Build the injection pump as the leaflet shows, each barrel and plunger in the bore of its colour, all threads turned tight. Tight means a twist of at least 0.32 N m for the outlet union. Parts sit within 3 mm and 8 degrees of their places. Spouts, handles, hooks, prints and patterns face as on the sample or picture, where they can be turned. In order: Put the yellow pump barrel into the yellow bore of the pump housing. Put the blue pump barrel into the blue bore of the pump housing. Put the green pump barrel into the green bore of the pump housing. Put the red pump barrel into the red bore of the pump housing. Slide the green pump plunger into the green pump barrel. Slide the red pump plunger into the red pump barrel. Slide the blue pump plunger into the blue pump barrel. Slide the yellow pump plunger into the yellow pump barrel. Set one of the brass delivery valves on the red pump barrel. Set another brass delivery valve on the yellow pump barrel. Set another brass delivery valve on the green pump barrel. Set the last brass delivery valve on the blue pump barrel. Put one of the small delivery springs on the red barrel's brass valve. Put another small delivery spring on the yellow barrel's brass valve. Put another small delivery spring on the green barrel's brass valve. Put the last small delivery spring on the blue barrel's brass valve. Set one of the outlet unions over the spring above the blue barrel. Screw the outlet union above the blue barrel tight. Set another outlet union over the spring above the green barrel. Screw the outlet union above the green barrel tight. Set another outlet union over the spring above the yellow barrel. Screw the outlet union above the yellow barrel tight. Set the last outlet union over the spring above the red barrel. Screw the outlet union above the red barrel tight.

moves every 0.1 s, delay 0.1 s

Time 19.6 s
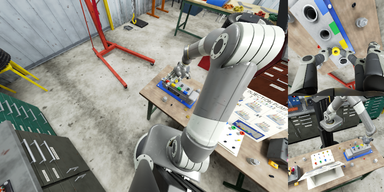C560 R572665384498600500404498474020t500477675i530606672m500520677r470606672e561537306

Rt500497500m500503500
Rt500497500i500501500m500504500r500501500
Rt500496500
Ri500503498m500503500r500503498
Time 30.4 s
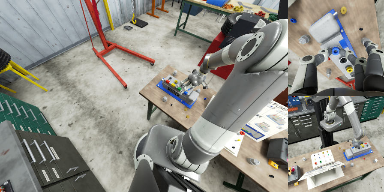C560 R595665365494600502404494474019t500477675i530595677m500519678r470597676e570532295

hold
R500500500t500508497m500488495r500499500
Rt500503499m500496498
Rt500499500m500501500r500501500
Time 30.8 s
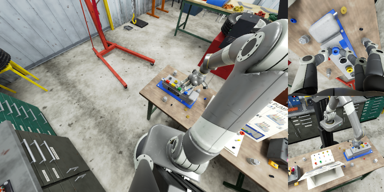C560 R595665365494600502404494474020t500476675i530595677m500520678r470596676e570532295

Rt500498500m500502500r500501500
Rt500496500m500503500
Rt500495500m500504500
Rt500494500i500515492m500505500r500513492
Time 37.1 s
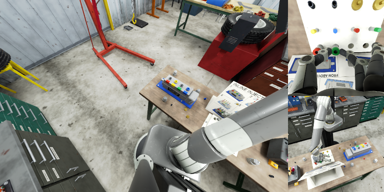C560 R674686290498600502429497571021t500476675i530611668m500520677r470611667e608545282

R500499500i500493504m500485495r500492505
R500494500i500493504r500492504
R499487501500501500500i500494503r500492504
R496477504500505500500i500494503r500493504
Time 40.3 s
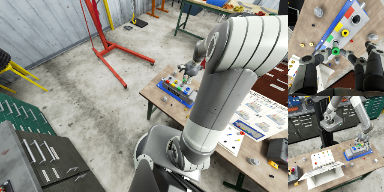C560 R584652375501600502509498600021t500476675i530596676m500520677r470594676e550530296

hold
hold
hold
hold
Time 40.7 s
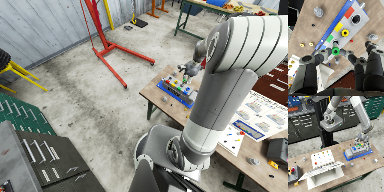C560 R584651374500600502509498600021t500476675i530596676m500520677r470594676e550530296

R500504500502500499500
R500508500503500499500
R500509500502500499500
R500509500
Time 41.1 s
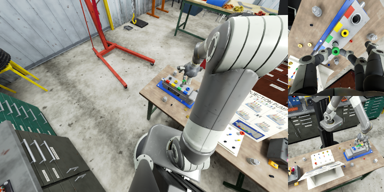C560 R584654375501600505509495600021t500476675i530596676m500520677r470594676e550530296

R500509500
R500510500
R500515499
R500519500
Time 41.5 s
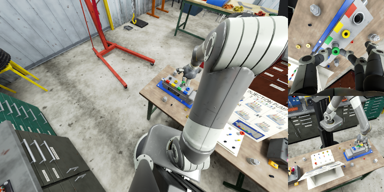C560 R584659375502600505509495599021t500476675i530596676m500520677r470594676e550531298

R500517500
R500511500
hold
hold
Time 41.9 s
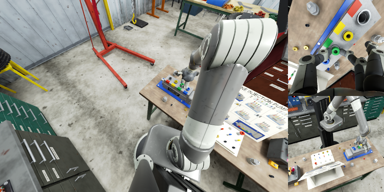C560 R584665375502600505509495599021t500476675i530596676m500520677r470594676e551533302

R500499500
hold
R500500500t500507498i500499500m500488496
Rt500502500m500496499
Rt500499500i500501500m500501500
Rt500498500i500501500m500502500
Rt500497500m500503500
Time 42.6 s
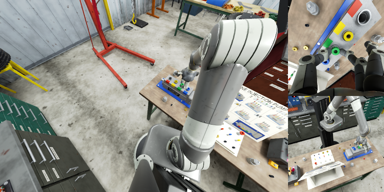C560 R584665375502600505509495599023t500475676i530595676m500521678r470594676e551533302

Rt500497500m500503500
hold
Ri500514492m500504500r500514493
Rt500499500i500517490r500517491
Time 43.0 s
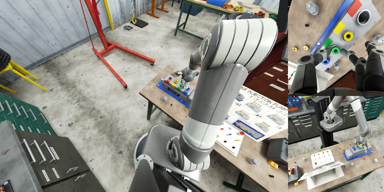C560 R584665375502600505509495599029t500472676i530597676m500525678r470594676e551533302

Rt500499500i500516490r500521488
Rt500499500i500515489m500502500r500518488
Ri500513490r500514490
Rt500499500r500508493
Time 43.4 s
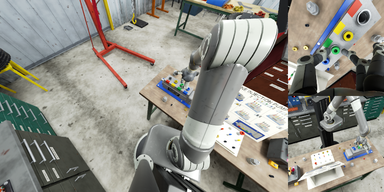C560 R584665375502600505509495599033t500471676i530617664m500528678r470618662e551533302

Rr500504496
Ri500502498r500504497
R500499499r500503497
R500494499500499500500r500504496
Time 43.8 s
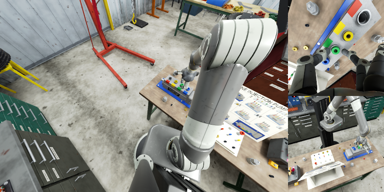C560 R584665375502600505509495599035t500470676i530624658m500528678r470622659e551533302

R502488498t500498500m500501500r500502498
R509483491500496500500
R516480482499493500500
R523483475499490500500m500501500
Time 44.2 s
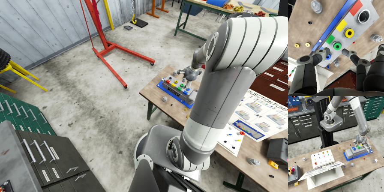C560 R586660372502600505504495600037t500469676i530625657m500529678r470625657e552531298

R527490470500487501500
R532497467499486501500
R536500465499487500500
R538502464499490500500
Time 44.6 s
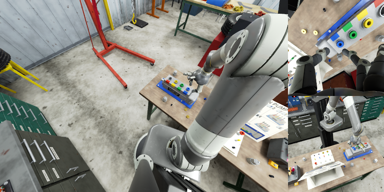C560 R599656358500600505484495599038t500468676i530625657m500530678r470625656e557527289

R538503464499491500500
R538504464499492500500
R538504465500493499500
R538505464500493499500
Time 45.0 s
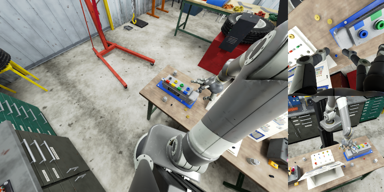C560 R616657343499600504471496596038t500468676i530625657m500530678r470625656e564526284

R538505464499494500500
R538505465499495500500e515504501
R538506465499495500500
R538506465499494499500
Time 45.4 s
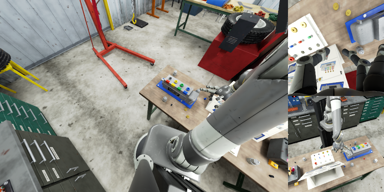C560 R633660327499600504462496592038t500468676i530625657m500530678r470625656e570526282

R539506464500494499500
R539506464500494500500
R538507465499494500500
R537508466499494499500
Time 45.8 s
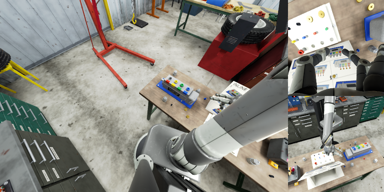C560 R650662311498600504453496588038t500468676i530625657m500530678r470625656e580529282

R537508465500494499500
R538509465500493500500
R538511465500492500500
R537513466499490499500
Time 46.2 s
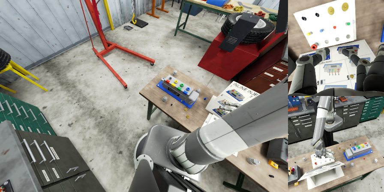C560 R667666296498600503444496583038t500468676i530625657m500530678r470625656e592533280

R535515467499489499500e529517495
R530518471500489499500e527518495
R524519478500489499500e524516494
R515516487500493499500
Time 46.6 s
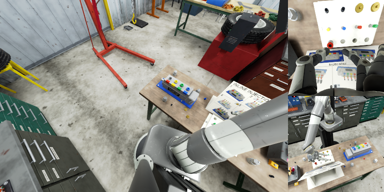C560 R682674282497600502431496572038t500468676i530625657m500530678r470625656e606541277

R506512494
R501507498
hold
hold
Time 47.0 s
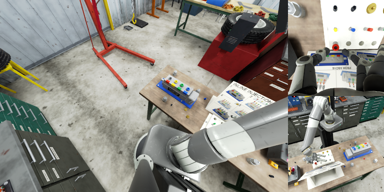C560 R685678280498600502428497569038t500468676i530625657m500530678r470625656e611545276

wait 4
R500503500
R500508501
R500514501
R500517500t500504500m500496500
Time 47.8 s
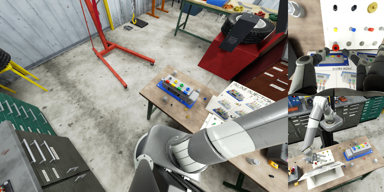C560 R685680280498600502428497569038t500468676i530625657m500530678r470625656e612546276

R500514500t500503499i500499501m500496499r500499501
R500509500t500503500i500501500m500497500
Rt500503499i500499501m500496499
R500501500t500507498i500495504m500490497r500494505
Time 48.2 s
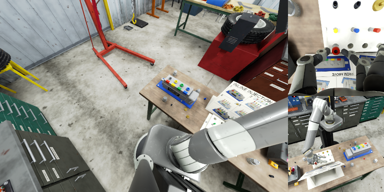C560 R685686280498600502428497569032t500471675i530625657m500526677r470624657e615549277

Rt500501500i500499501m500498500r500501500
Rt500503500i500500499m500495499r500497503
Rt500506498i500499500m500490497r500492506
Rt500509497i500494505m500486495r500492506
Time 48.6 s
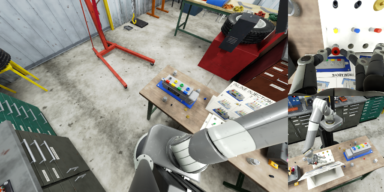C560 R685686280498600502428497569025t500474675i530620661m500522677r470622659e615549277

Ri500492506r500492506
Rt500510498i500492506m500487496r500492505
Ri500492506r500492505
Ri500492505r500492505
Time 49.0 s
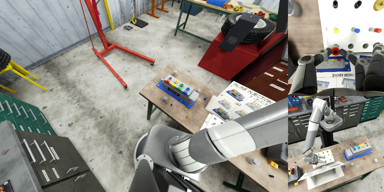C560 R685686280498600502428497569021t500475674i530613666m500520676r470613666e615549277

Ri500492505m500485495r500492505
Rt500510497r500492505
R500497500i500494503r500492504
R500491500i500494503r500493503
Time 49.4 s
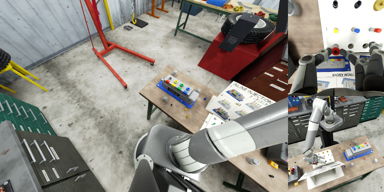C560 R685686280498600502428497569021t500476675i530605672m500520677r470603672e615549277

R496481503
R490471509i500495502r500497502
R481467517
R472469526i500496502r500498501
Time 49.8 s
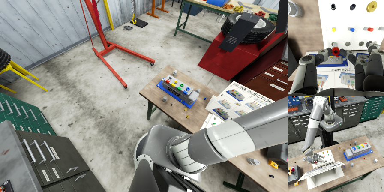C560 R684680281498600502428497569021t500476675i530599674m500521677r470596675e610544276

R466474532
R463478535
R462481535
R462483536
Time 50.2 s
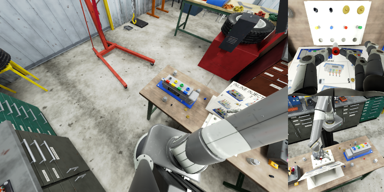C560 R669667295499600502428497569021t500476675i530595676m500521677r470594677e595534278

R462485536e470488506
R461485536
R461486537
R461487536
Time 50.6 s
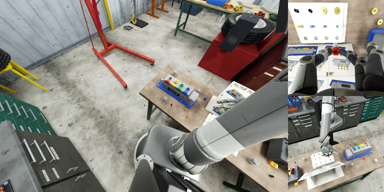C560 R651660310499600502428498569021t500476675i530595677m500521677r470594676e581528279

R461487536
R461487537
R460488537
R460489537
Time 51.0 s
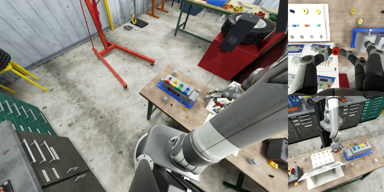C560 R634654327499600502428498569021t500476675i530595677m500521677r470594676e572525279

R461489537
R461489537
R461489537
R461489537
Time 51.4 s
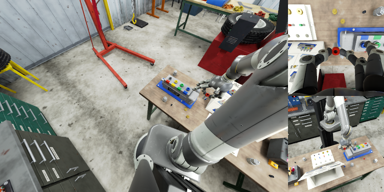C560 R616649343499600502428498569021t500476675i530595677m500521677r470594676e565524279

R461490537
R460491537
R460493537
R460494537
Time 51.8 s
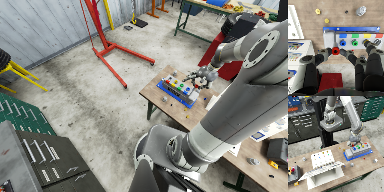C560 R598645359498600502428498570021t500476675i530595677m500521677r470594676e561525283

R461495537
R460496537
R460499538
R460503538e487513526
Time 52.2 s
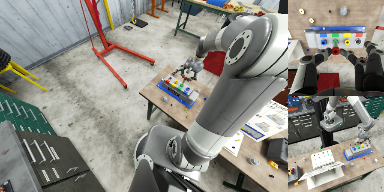C560 R581643376498600502428498570021t500476675i530595677m500521677r470594676e557528291

R463508535
R467513530
R478516520
R490515510
